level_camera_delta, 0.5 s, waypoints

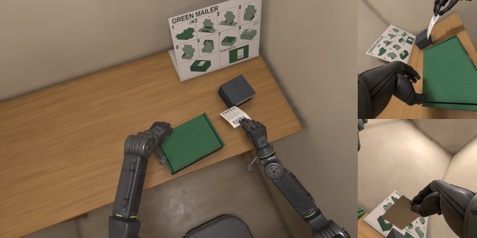R 239 821 279, -45 35 82, -17 -94 31, 0, tips 12 33 104, 20 43 106, 6 43 105, -8 35 50, -18 34 45. L -58 840 225, 0 100 0, -54 0 -84, 36, tips 13 -15 104, 18 -64 105, 3 -64 105, -10 -64 102, -23 -66 92. Base. Camera 1788, 0 94 34, 100 0 0

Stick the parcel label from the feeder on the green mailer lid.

R379501444500498500500t499504499i499497499m500497499r500500500l500500500 L500500500500500500499t500500500i500500500m500501500r500500500l500499500 B500500500
